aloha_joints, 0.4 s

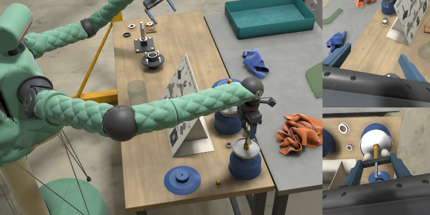R joints -34 115 23 78 -67 82 10, 739 -777 226, -1 0 -100, -19 -98 0, 62. L joints 70 28 -39 98 -92 84 -40, 837 29 351, 19 -72 -66, -95 3 -31, 110. Torso joints 629. Camera -62 -1667 1388, 33 68 -65, 86 -50 -8
[1.214, 0.493, -0.684, 1.711, -1.608, 1.472, -0.691, 1.00, -0.588, 2.006, 0.402, 1.369, -1.176, 1.426, 0.174, 0.56, 0.629]

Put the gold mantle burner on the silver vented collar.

[1.214, 0.493, -0.684, 1.711, -1.608, 1.472, -0.692, 1.00, -0.553, 2.055, 0.299, 1.363, -1.099, 1.382, 1.068, 0.52, 0.629]
